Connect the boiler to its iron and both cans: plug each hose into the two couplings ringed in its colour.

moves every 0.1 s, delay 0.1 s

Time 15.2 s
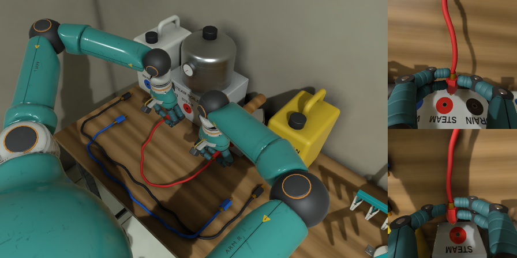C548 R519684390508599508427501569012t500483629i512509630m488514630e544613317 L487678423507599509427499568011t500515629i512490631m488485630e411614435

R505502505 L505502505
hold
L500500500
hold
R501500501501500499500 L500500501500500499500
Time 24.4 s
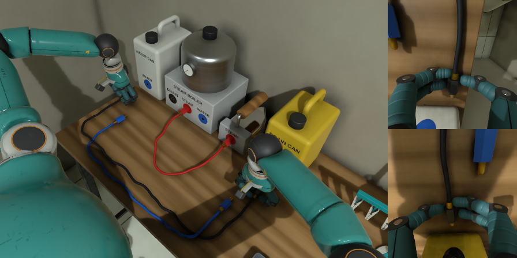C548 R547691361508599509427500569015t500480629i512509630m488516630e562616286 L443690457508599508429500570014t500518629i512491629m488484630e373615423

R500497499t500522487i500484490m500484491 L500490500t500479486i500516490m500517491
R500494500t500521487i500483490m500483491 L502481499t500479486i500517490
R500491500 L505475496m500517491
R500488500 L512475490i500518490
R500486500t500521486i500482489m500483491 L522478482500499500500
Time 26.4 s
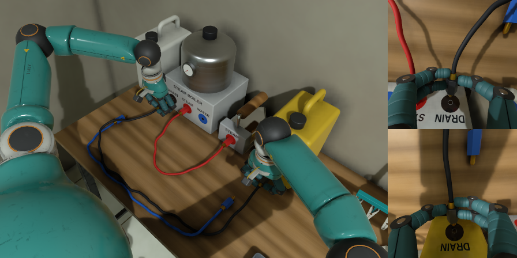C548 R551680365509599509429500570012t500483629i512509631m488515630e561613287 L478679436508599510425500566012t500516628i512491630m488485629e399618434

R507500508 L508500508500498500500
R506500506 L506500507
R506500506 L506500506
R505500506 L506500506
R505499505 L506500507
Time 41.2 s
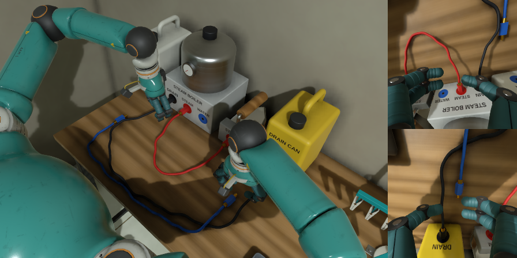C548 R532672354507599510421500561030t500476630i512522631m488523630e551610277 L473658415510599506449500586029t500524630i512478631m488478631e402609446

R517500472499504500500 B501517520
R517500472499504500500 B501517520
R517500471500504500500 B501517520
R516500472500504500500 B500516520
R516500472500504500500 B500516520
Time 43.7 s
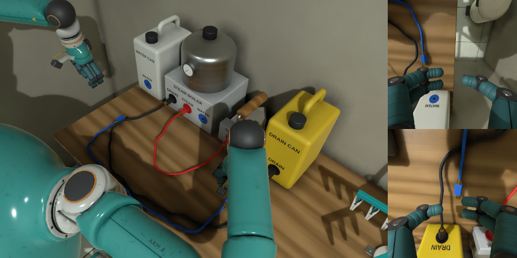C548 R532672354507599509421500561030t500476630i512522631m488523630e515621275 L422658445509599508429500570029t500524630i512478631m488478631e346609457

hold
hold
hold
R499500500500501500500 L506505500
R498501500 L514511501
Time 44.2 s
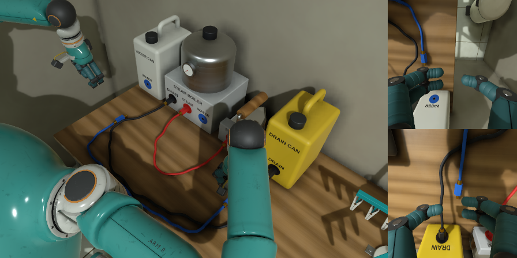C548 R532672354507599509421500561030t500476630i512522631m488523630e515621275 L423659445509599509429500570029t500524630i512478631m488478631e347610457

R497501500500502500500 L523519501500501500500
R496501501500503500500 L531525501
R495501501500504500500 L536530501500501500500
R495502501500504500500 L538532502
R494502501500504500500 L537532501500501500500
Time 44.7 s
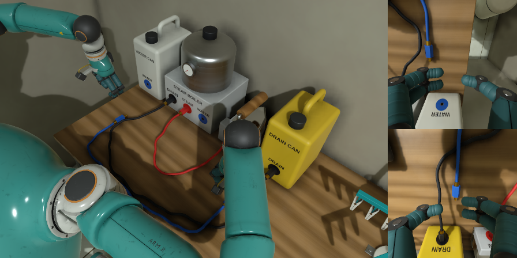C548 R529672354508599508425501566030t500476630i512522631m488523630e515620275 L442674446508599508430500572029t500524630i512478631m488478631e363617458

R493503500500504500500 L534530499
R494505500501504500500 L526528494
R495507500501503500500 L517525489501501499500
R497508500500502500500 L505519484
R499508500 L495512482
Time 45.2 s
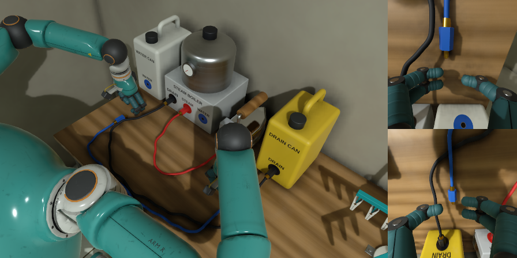C548 R527675354509599509429500570030t500476630i512522631m488523630e515620275 L452687442508599508431500573029t500524630i512478631m488478631e376625456

R500507500 L488506482
R500506501 L483502482e492497502
R500505500 L482500483e491495502
R500504500 L483500484e491496502
R500503500 L485500485
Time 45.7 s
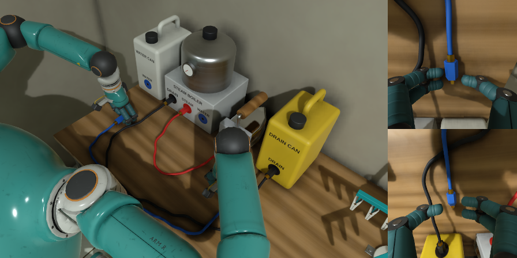C548 R527679355509599508429500570030t500476630i512522631m488523630e515620275 L444688432509599508431500572029t500524630i512478631m488478631e372624457

R500502500 L488499488
L493500493
Li500499500
R500500500
hold
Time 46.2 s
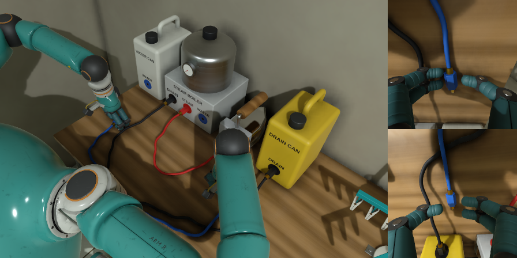C548 R527679355509599509429500570030t500476630i512522631m488523630e515620275 L441688429509599508431500573029t500524630i512478630m488478631e370623458

R499501501
R495503505500497500500 L500500500500499500500
R491507508500493500500 L500500499
R491511507500493500500 L499500498
R495514505500496500500 L498501497500499500500
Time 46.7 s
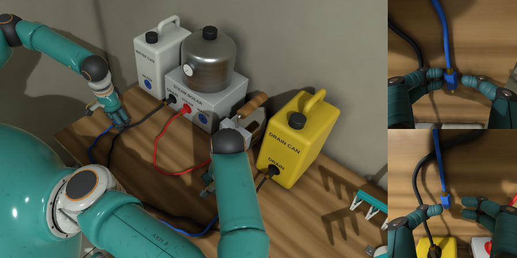C548 R524682357508599509424500565030t500476630i512522631m488523630e516619277 L440688428509599508431500572029t500524630i512477630m488478631e370623458

R501511499e501503500 L498501497
R506507494 L499501498500499500500
R509504491 L499502498
R508504491 L499503499
R505506495 L499503500
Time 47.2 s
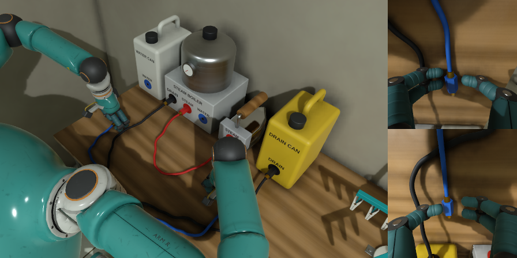C548 R527686354508599509423500564029t500476629i512522631m488523630e515620275 L440689427509599508429500571029t500524630i512477630m488478631e370624458

R502510498 L500503500
R501511499 Li500500501
R500510500 L500503500
R500506500
Li500500502
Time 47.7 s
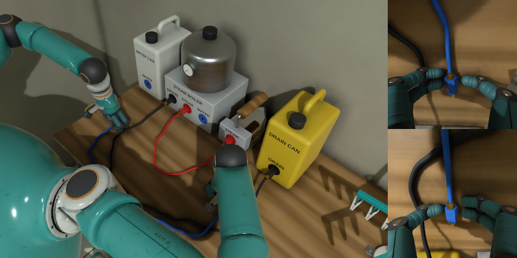C548 R527690354508599509423500564029t500476629i512522629m488523630e515619275 L440689427509599508429501571029t500524630i512478630m488478631e370624458

Rt500505500i500497501m500496500 Lt500496500i500503501m500504500
Ri500496501m500495500 Lt500495500i500504501m500505500
Rt500505500 L499503500i500504501
Rt500503500i500496501m500495500 Lt500497500i500504501m500505500
Rt500503500i500496501m500495500 Lt500497500i500504501m500505500
Rm500495500 Li500504501m500505500
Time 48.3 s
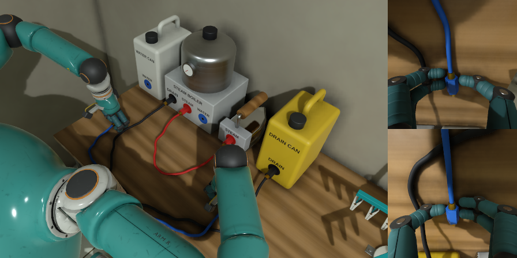C548 R527690354508599509423500564019t500481629i512517629m488517631e515619275 L440690427509599508429501571020t500519630i512481630m488483631e370624458

Rt500497500i500497501m500501500 Lt500502500i500504501m500500499
Ri500497501 Li500504501m500499500
Ri500497501 Li500504501
Ri500497501 Li500504501
Ri500497502 Li500504501
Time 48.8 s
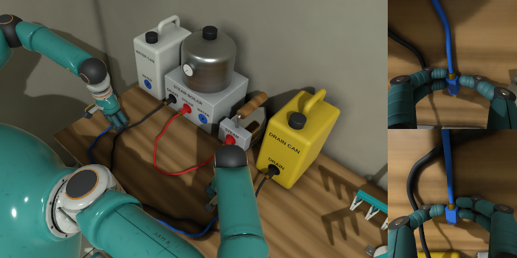C548 R527690354508599509423500564019t500479629i512513629m488518631e515619275 L440690427509599508429501571018t500520629i512486630m488484631e370624458

Ri500497502 Lt500496499i500501500m500503499
Ri500497501 Lt500490495i500505497m500508496
Ri500496501 Lt500484492i500509495m500512494
Ri500496501 Lt500484491i500511494m500513493
Rt500502500i500501501 Li500511495
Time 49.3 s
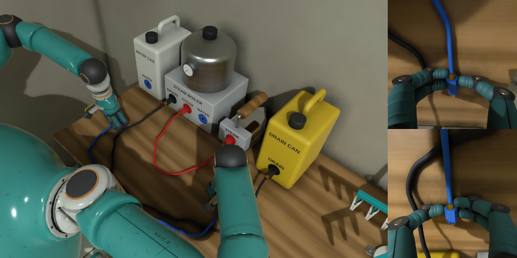C548 R527690354508599509423500564018t500479629i512509630m488518631e515619275 L440690427509599508429500571013t500516628i512488629m488485630e370624458

Rt500508497i500497499m500495498
Rt500514493i500493496m500490495
Rt500517491i500489494m500487493
Ri500488494m500488494
hold
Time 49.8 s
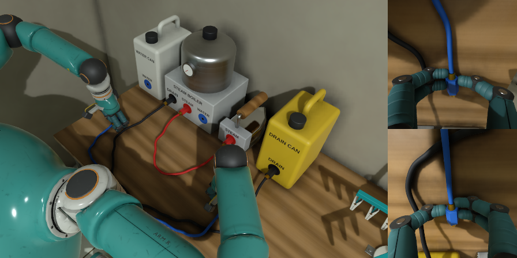C548 R527690354508599509423500564011t500485627i512509629m488515630e515619275 L440690427509599508429500571013t500516628i512488629m488485630e370624458

Rt500513494
hold
R501500500t500515492i500486493m500486493 L500501500t500483490i500514494m500515493
R501494500t500518489i500483491m500483491 L500497500t500481488i500516492m500518491
R500486501t500518489i500482490 L500493500t500480487i500516491m500518490
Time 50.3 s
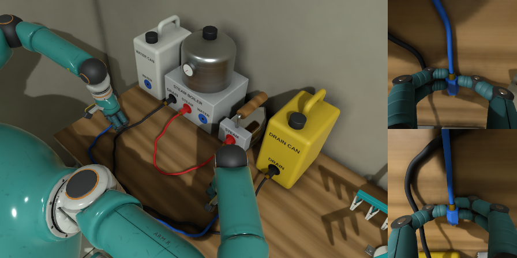C548 R527689354508599509423500564010t500486627i512509630m488515630e515619275 L440689427509599508429500571012t500516629i512488629m488485630e370624458

R499477502t500516491i500484491m500485492e500504500 L500487501t500481487i500516491m500518490
R497471505t500513494i500487493m500487494e502504501 L500482501t500484490i500513493m500515492
R494466511e508501510 L501479502t500485491i500512494m500514493
R490465519t500514493i500485492m500486493 L501478504
R486468529500501500500t500517490i500483490m500484491 L502476507
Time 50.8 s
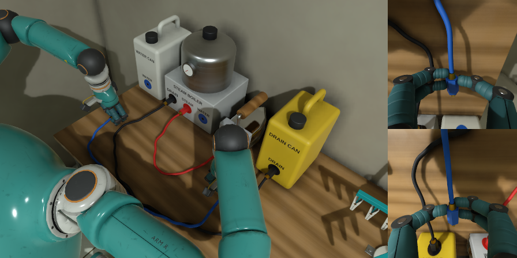C548 R524673359508599509423500564010t500485627i512509631m488515631e518619279 L440680428509599509430500571012t500516629i512488630m488485630e369619457

R483475537t500519488i500482488m500482489 L504476510500501500500
R482485542500501500500i500481488m500481489 L507477516500502500500
R481494545t500519488 L510480522500502500500
R480501546500501501500 L513488526
R480503546500502501500 L515496528500502500500
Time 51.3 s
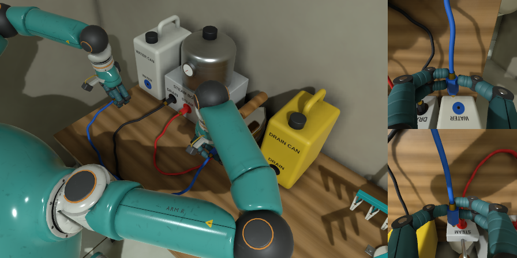C548 R513667384508599508425500566009t500486627i512509631m488515631e530613304 L445669439509599508431500573012t500516629i512488630m488485630e369615456

R480504546 L515503529
R480505546501501500500 L514509527500502500500
R479509544e501494552 L508518518
R478515539501501500500 L503523508501501500500e501510502
R480522528 L503520505501501499500e502507501
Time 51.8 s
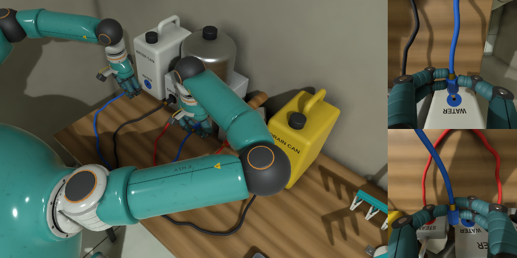C548 R502671405508599509426500567009t500486627i512509631m488515631e532610334 L450676449508599508434500575012t500516629i512488630m488485630e372620457

R486527516500501500500 L506514506
R497520511 L507509506
R506509510 L506503505
R506504506 L503501503
hold
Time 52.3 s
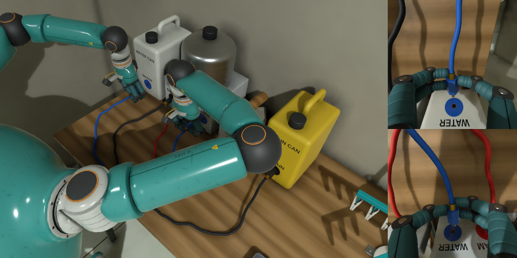C548 R501680412508599508427500568009t500486627i512509631m488515631e532613342 L453680452510599508434500575012t500516629i512488630m488485630e374622457

hold
hold
R504501502502500498500 L504500505
R508503505504501497500 L508499509
R509504506504501497500 L509499510500501500500
R508503506503500497500 L508499509
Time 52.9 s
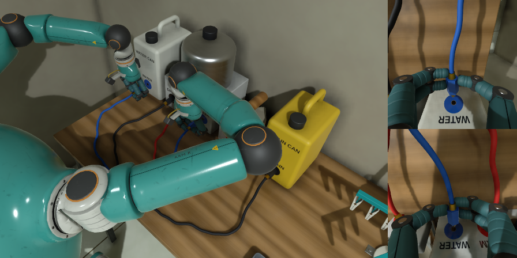C548 R503681414511599513427500568009t500486627i512509631m488515631e532613341 L455680455510599508435500576012t500516629i512488630m488485630e376622456

R507501506 L507500508
R507500507 L507500507
R507500507 L506500507
R506500507 L506500506
R508499508e499497504 L507500508t500483489i500514492m500516492
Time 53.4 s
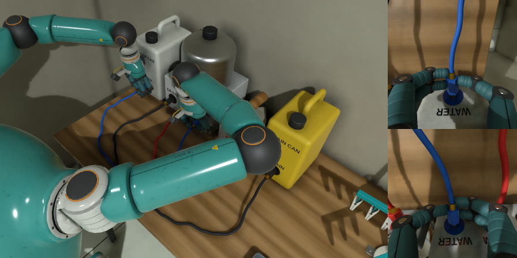C548 R506681417513598514427500568009t500486627i512509631m488515631e532614342 L458679458510599508435500576012t500516629i512488630m488485630e379623455

R510500510 L509500510t500481488i500516491m500517491
R509500510 L509501509t500479486i500518490m500519489
R511500511 L509501510
R511500511 L509501510
hold
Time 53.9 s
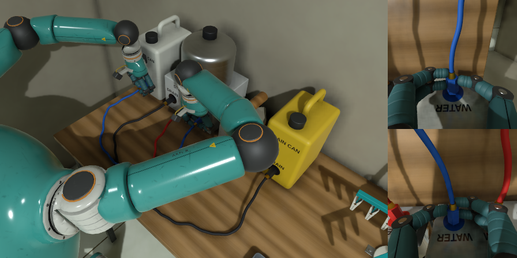C548 R508682419513598513426500568009t500487626i512509631m488515631e532614344 L460679460509599508435500576012t500516628i512488630m488485630e381623454

hold
R508499508
hold
R505499505 L504501505
R503499503 L502501502
R501499500 L500501500
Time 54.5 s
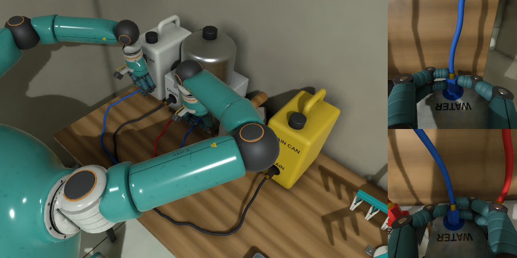C548 R508681418513598514426500568009t500487626i512509631m488515631e532614343 L460679460510599508435500576012t500516628i512488630m488485630e380623454

R499499498 L499501499
L499501499
R499500499 L499501499
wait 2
Rt500516491i500483489m500482490 Lt500481488i500515491m500517491
Rt500507497i500494494m500491494 Lt500491494i500506496m500508495
Rt500495502i500507498m500501498 Lt500502500i500495500m500498500
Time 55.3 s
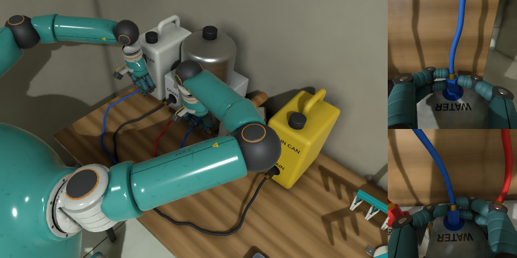C548 R508681418513598514427500568010t500486626i512510631m488516631e532614343 L460679460510599508435500576013t500516629i512488630m488485630e380623455

Rt500491503i500512499m500505499 Lt500506501i500491500m500494500
Rt500490503i500512499m500505499 Lt500507501i500490500m500493500
Ri500509501m500505500 Lt500506501i500493501m500494500
Rt500498501i500503500m500502500 Lt500503500i500497500m500497500
Lt500501500m500500501
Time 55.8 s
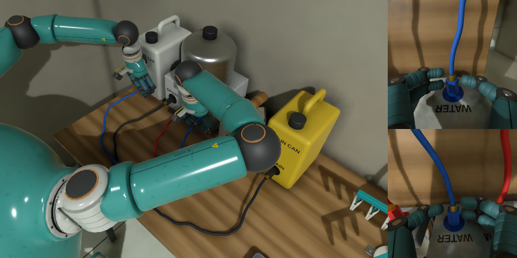C548 R507681418513598514427500568028t500477629i512522630m488522630e532614343 L460680460510599508435500576028t500523629i512478630m488478630e380623455

R498496498t500494501i500506500m500506500 L499497499t500506500i500494500m500494500
R496488496t500494500 L498493498
R494477493 L496486496
R492465491 L494481494
R491456491 L491476490
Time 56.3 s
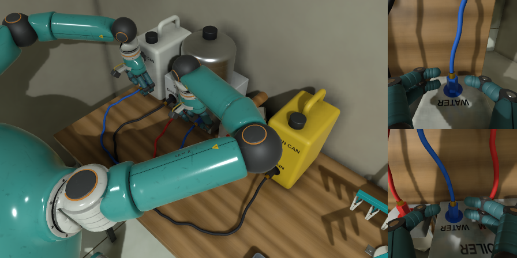C548 R505672415513598514427500568039t500471630i512527630m488527630e532611340 L458674458510599508435500576039t500529629i512473630m488472631e378620455

R491451491e495482493 L486473485i500499500
R491448491 L483472483
R492447492 L482473481
R492450492 L485475482
R493455493 L487480486
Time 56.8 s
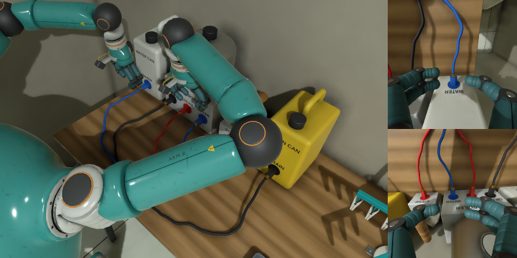C548 R501644411513598514427500568040t500471630i512528630m488528630e529602338 L449660449510599509435500576040t500529629i512472630m488472631e371612455

R494463494 L490484489
R496474496 L492489493
R498485498 L496493496
hold
R500499500 L500500499
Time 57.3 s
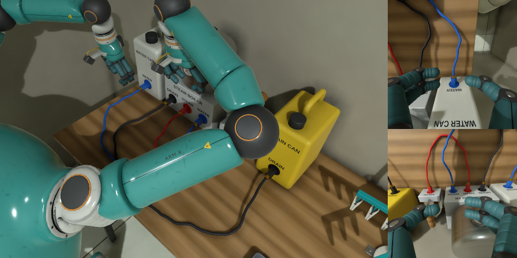C548 R499631409513598514427500568040t500471630i512528630m488528630e527598339 L446654445510599508435500576040t500529629i512472630m488472631e369609455

hold
hold
hold
hold
hold
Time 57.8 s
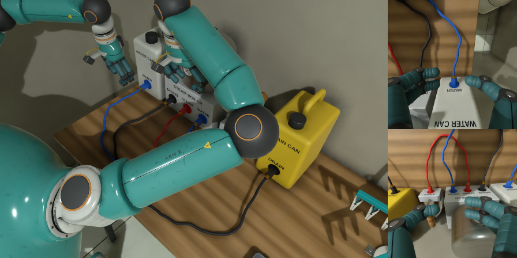C548 R499631409513598514427500568040t500471630i512528630m488528630e527598339 L446655445510599508435500576040t500529629i512472630m488472631e369609455

hold
hold
hold
hold
hold
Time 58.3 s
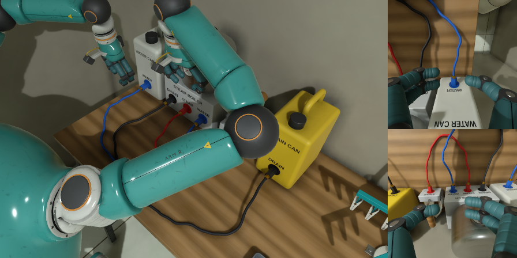C548 R499631409513598514427500568040t500471630i512528630m488528630e527598339 L446655445510599508435500576040t500529629i512472630m488472631e369609455

done
